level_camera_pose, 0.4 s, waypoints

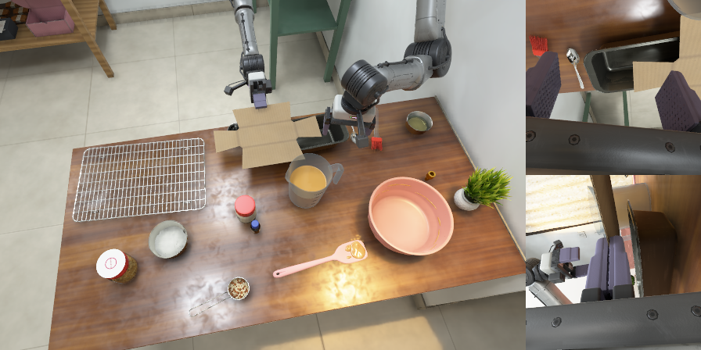R -12 808 666, 16 4 -99, -1 100 4, 0. L 216 685 484, 0 100 0, -99 0 14, 94. Base. Camera 896, -1 89 45, 100 1 0
R497702417516504401499600504000 L554671371500600500401500514094 B500500500

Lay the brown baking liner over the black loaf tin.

R521701419520504402499600504000
